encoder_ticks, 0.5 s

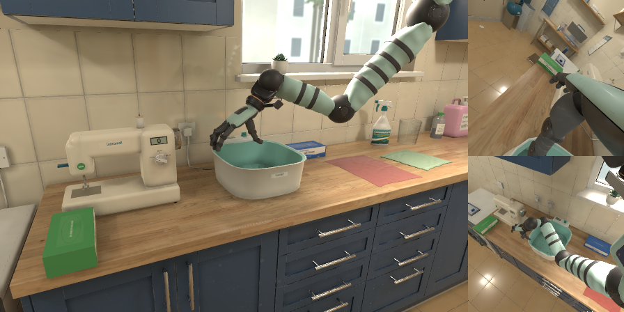R joints -18 32 87 -73 -74 46, 514 304 223, 4 -3 -100, 67 74 0, 96, tips 15 -34 109, 28 127 110, 5 128 111, -18 128 107, -43 118 90. Torso joints 494. Base. Camera 210 1165 500, 33 -89 -32, -94 -35 0
1849,2413,3041,1221,1208,2568,96,15,-34,109,28,127,110,5,128,111,-18,128,107,-43,118,90,494,0,0,2048

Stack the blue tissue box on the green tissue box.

1848,2413,3042,1222,1208,2567,96,15,-34,109,28,127,110,5,128,111,-18,128,107,-44,120,88,494,-115,-77,2011
